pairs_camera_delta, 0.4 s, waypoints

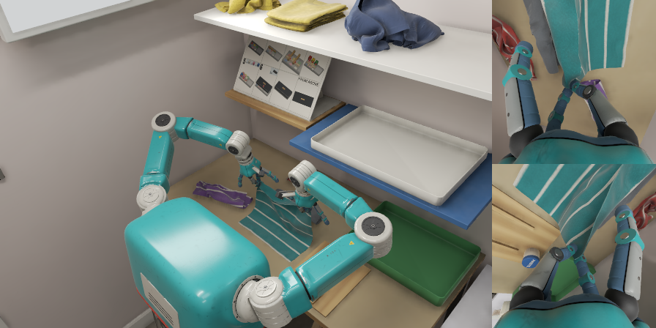R 217 158 1409, 19 59 79, 70 -64 31, 0, tips 0 -2 124, 76 0 122, 0 6 128, -83 0 119. L 47 72 1563, 35 68 64, -16 72 -68, 0, tips 0 0 124, 76 0 122, 0 -9 125, -75 0 122. Base. Camera 1153, -8 -80 -59

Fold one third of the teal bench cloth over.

R: position x=+10 y=+4 z=+14 rotation rx=+0.6 ry=+0.7 rz=-1.0 thumb thumb_x=+0 thumb_y=+20 thumb_z=-14 index index_x=+0 index_y=+0 index_z=+0 middle middle_x=+0 middle_y=-34 middle_z=-23 ring ring_x=-2 ring_y=+0 ring_z=-1 | L: position x=+10 y=+3 z=+14 rotation rx=+0.6 ry=-0.5 rz=-0.3 thumb thumb_x=+0 thumb_y=-19 thumb_z=-13 index index_x=+0 index_y=+0 index_z=+0 middle middle_x=+0 middle_y=+30 middle_z=-22 ring ring_x=+0 ring_y=+0 ring_z=+0
